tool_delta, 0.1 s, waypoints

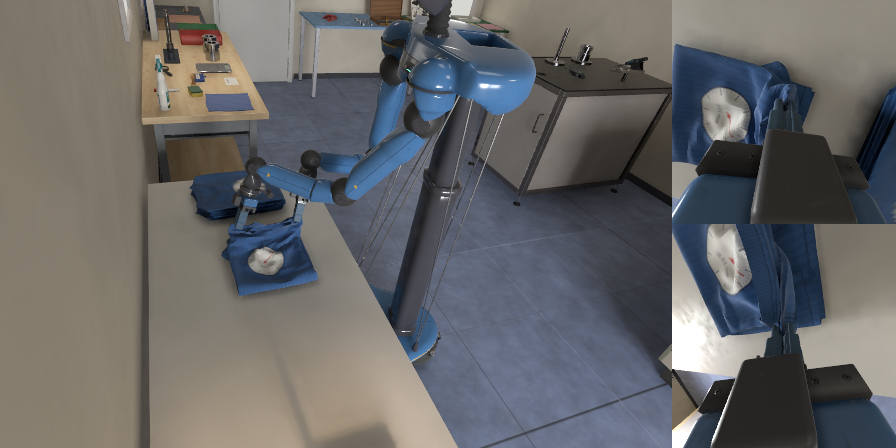R -51 962 1300, -16 90 -41, -24 37 90, 6. L -255 961 1227, -25 92 -30, -44 17 88, 5. Base. Camera 1061, 6 60 80, 99 -10 0

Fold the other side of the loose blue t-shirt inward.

R501476477495503496499 L507480474499500500495 B500500500
